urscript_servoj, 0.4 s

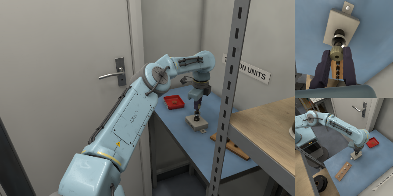R joints -53 72 -45 40 16 95 53, 604 455 107, 0 0 -100, 83 55 0, 23. Torso joints 523. Camera 126 -249 609, 28 83 -49, 94 -35 -5
servoj([-0.9167, 1.2556, -0.7937, 0.7016, 0.2713, 1.6506, 0.9179])
rq_move(174)
set_torso([0.523])

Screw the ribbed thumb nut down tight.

servoj([-0.9509, 1.2811, -0.9514, 0.7447, 0.4029, 1.6950, 1.7125])
rq_move(255)
